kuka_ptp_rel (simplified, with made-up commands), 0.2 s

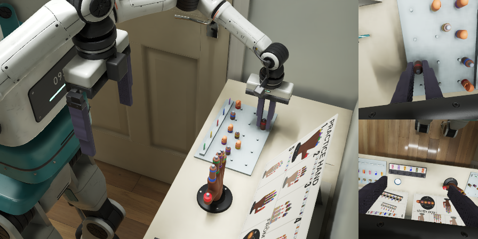R joints 142 30 -97 87 -44 111 -117, 360 -139 477, 0 0 -100, 0 100 0, 128. L joints 95 49 -121 66 -75 67 -76, 544 420 34, 0 0 -100, -100 -1 0, 18. Torso joints 372. Base. Camera 729 -650 1094, -29 65 -70, 92 40 -1

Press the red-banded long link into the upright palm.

R: PTP_REL {A1 0.03, A2 0.05, A3 0.01, A4 0.07, A5 0.02, A6 -0.01, A7 0.03}
L: PTP_REL {A1 1.91, A2 0.67, A3 0.26, A4 1.20, A5 -0.22, A6 1.77, A7 0.50}
L: GRIP(0.0)
